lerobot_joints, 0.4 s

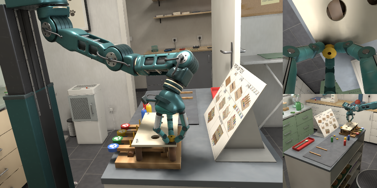R joints 23 62 31 -37 -110 -69, 558 -274 112, 0 0 -100, 79 61 0, 21, tips 0 -20 152, 16 9 151, -16 9 152. Torso joints 679. Base. Camera 612 -959 466, -19 94 -28, 98 17 -10
{"j1.pos": 23.2, "j2.pos": 62.2, "j3.pos": 30.5, "j4.pos": -37.1, "j5.pos": -110.5, "j6.pos": -68.7, "grip.pos": 14, "thumb_x.pos": 0.0, "thumb_y.pos": -19.7, "thumb_z.pos": 151.5, "index_x.pos": 15.7, "index_y.pos": 9.1, "index_z.pos": 151.3, "middle_x.pos": -15.5, "middle_y.pos": 9.0, "middle_z.pos": 152.0, "t1.pos": 678.7, "forward.pos": 0.0, "left.pos": 0.0, "turn_left.pos": 0.0}

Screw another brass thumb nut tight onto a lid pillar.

{"j1.pos": 22.5, "j2.pos": 52.3, "j3.pos": 52.0, "j4.pos": -41.3, "j5.pos": -105.0, "j6.pos": -94.5, "grip.pos": 18, "thumb_x.pos": 0.0, "thumb_y.pos": -23.2, "thumb_z.pos": 151.4, "index_x.pos": 17.8, "index_y.pos": 10.4, "index_z.pos": 151.1, "middle_x.pos": -17.6, "middle_y.pos": 10.6, "middle_z.pos": 151.9, "t1.pos": 678.7, "forward.pos": 0.0, "left.pos": 0.0, "turn_left.pos": 0.0}
